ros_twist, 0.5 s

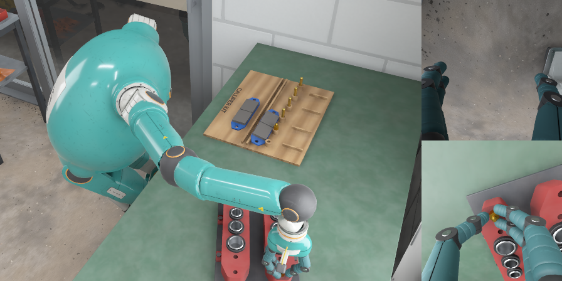R 403 -733 919, 0 0 -100, -92 40 0, 6, tips 0 -12 146, 12 11 147, -12 11 147. L 85 354 217, 0 1 -100, 0 -100 -1, 126, tips 0 75 145, 12 -74 147, -12 -74 147. Base. Camera 191 -1252 1812, 7 73 -68, 100 -10 0

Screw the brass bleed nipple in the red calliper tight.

right_twist: {linear: {x: -0.001, y: 0.006, z: 0.001}, angular: {x: 0.00, y: 0.00, z: 1.98}}
right_gripper: {position: 0.021}
right_thumb: {thumb_x: 0.000, thumb_y: -0.011, thumb_z: 0.000}
right_index: {index_x: 0.000, index_y: 0.013, index_z: 0.000}
right_middle: {middle_x: 0.000, middle_y: 0.012, middle_z: 0.000}
left_twist: {linear: {x: 0.000, y: 0.000, z: 0.000}, angular: {x: 0.00, y: 0.00, z: 0.00}}
left_gripper: {position: 0.126}
left_thumb: {thumb_x: 0.000, thumb_y: 0.000, thumb_z: 0.000}
left_index: {index_x: 0.000, index_y: 0.000, index_z: 0.000}
left_middle: {middle_x: 0.000, middle_y: 0.000, middle_z: 0.000}
cmd_vel: {linear: {x: 0.000, y: 0.000}, angular: {z: 0.000}}
